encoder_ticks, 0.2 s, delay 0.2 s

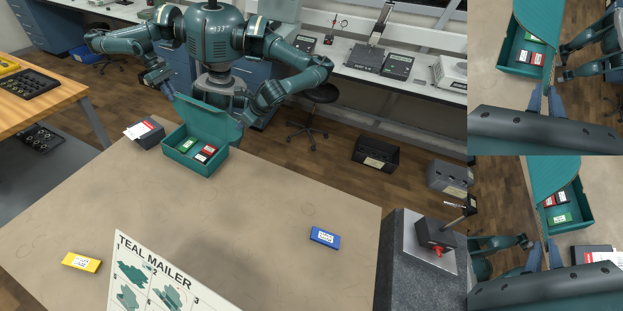R joints 80 51 -75 131 -91 68 5, 361 -65 193, 13 51 -85, 96 -27 -2, 13. L joints 84 60 -78 90 -62 91 -74, 454 254 194, -17 -49 -86, -96 29 3, 14. Torso joints 435. Base. Camera 1072 399 719, -65 -17 -74, -29 96 3
2961,2628,1196,3535,1007,2822,2104,13,3005,2729,1162,3075,1339,3079,1206,14,435,0,0,2048

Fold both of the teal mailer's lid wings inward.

2955,2623,1191,3531,997,2818,2105,1,2999,2730,1161,3085,1335,3067,1210,0,435,0,0,2048
